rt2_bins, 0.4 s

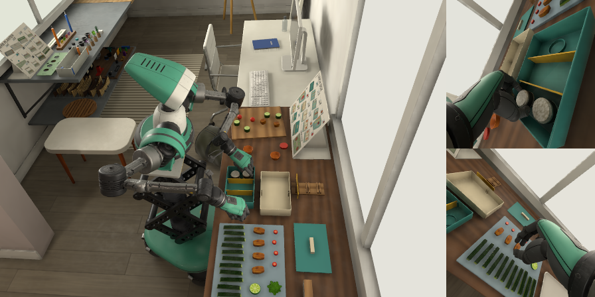R 371 -457 1056, 0 0 -100, 98 17 0, 13, tips 15 33 125, 24 61 125, 6 61 125, -10 40 66, -21 39 59. L 392 -85 896, 27 12 -96, -77 62 -13, 24, tips 15 -19 124, 15 -73 125, 6 -44 71, -10 -41 63, -22 -39 56. Base. Camera 475 -1284 2214, -11 72 -69, 99 9 -7

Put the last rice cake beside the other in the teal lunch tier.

0 128 128 128 128 128 128 220 128 128 128 128 128 128 128 128 128 128 128 128 128 128 128 127 127 125 128 128 128 231 128 128 128 128 128 128 128 128 128 128 128 128 128 128 128 128 128 128
